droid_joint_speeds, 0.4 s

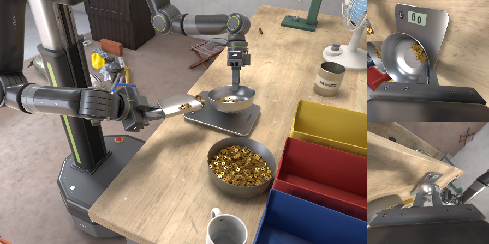R joints -4 25 105 75 -76 -32, 425 -203 103, 27 77 -57, -66 58 47, 17. L joints 23 -3 80 25 -85 17, 572 77 61, 22 -47 -85, -9 86 -50, 3. Torso joints 810. Camera 796 -787 644, -34 69 -64, 90 44 0

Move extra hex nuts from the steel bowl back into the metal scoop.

[0.00, 0.00, 0.00, 0.00, 0.00, 0.00, 1.00, 0.37, -0.04, -0.38, -0.24, -0.40, 0.22, 1.00, 0.000]
